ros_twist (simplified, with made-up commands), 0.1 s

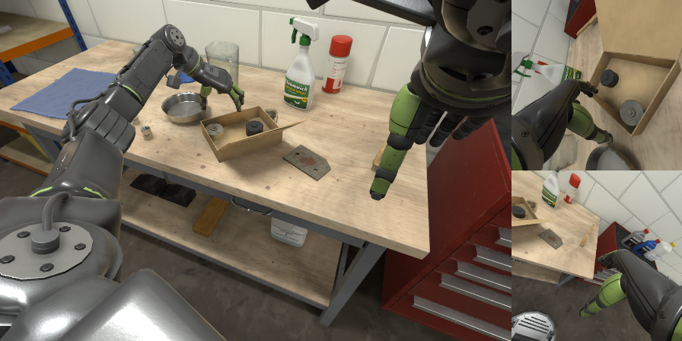R 356 60 305, 0 0 -100, 100 0 0, 96, tips 15 -12 123, 21 106 124, 4 106 125, -13 107 122, -28 104 102. L 560 553 79, 19 16 -97, -64 77 0, 90, tips 15 6 124, 24 -100 125, 6 -99 125, -10 -40 66, -22 -39 59. Camera 86 53 507, 55 43 -72, 62 -79 0

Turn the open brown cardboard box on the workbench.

right_twist: {linear: {x: -0.002, y: 0.037, z: -0.030}, angular: {x: 0.10, y: 0.00, z: 0.17}}
right_gripper: {position: 0.083}
right_thumb: {thumb_x: 0.000, thumb_y: 0.060, thumb_z: 0.000}
right_index: {index_x: 0.000, index_y: -0.060, index_z: 0.000}
right_middle: {middle_x: 0.000, middle_y: -0.050, middle_z: 0.000}
right_ring: {ring_x: 0.000, ring_y: -0.050, ring_z: 0.000}
right_little: {little_x: 0.000, little_y: -0.040, little_z: 0.020}
left_twist: {linear: {x: 0.000, y: -0.002, z: -0.066}, angular: {x: -0.07, y: -0.04, z: -0.01}}
left_gripper: {position: 0.090}
left_thumb: {thumb_x: 0.000, thumb_y: 0.000, thumb_z: 0.000}
left_index: {index_x: 0.000, index_y: 0.000, index_z: 0.000}
left_middle: {middle_x: 0.000, middle_y: 0.000, middle_z: 0.000}
left_ring: {ring_x: 0.000, ring_y: 0.000, ring_z: 0.000}
left_little: {little_x: 0.000, little_y: 0.000, little_z: 0.000}
